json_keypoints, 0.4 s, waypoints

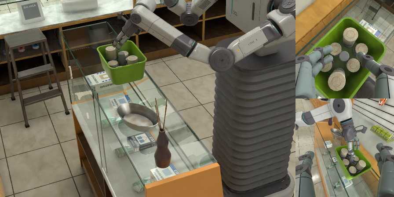R 461 -231 303, 53 78 -34, 85 -45 28, 126, tips 0 -75 146, 12 74 147, -12 74 147. L 627 -135 156, 36 -44 -83, -78 -63 0, 50, tips 0 34 146, 12 -33 147, -12 -33 147. Camera 1164 1638 1109, -28 -78 -56, -93 37 -4
{"right": {"points": [397.9, -324.3, 343.2, 399.0, -197.6, 282.5, 522.9, -263.6, 322.9], "thumb": [0.0, -74.9, 145.6], "index": [11.5, 73.6, 146.7], "middle": [-11.5, 73.6, 146.7]}, "left": {"points": [584.0, -82.5, 254.6, 599.6, -157.0, 155.4, 654.1, -112.8, 155.6], "thumb": [0.0, 34.2, 145.6], "index": [11.5, -33.1, 146.7], "middle": [-11.5, -33.1, 146.7]}}

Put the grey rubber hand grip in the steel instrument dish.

{"right": {"points": [397.7, -323.6, 343.5, 398.8, -197.0, 282.6, 522.7, -262.9, 323.3]}, "left": {"points": [584.3, -83.0, 250.2, 599.8, -157.8, 151.1, 654.6, -113.2, 151.2], "thumb": [0.0, 34.5, 145.9], "index": [11.5, -33.5, 146.8], "middle": [-11.5, -33.5, 146.8]}}
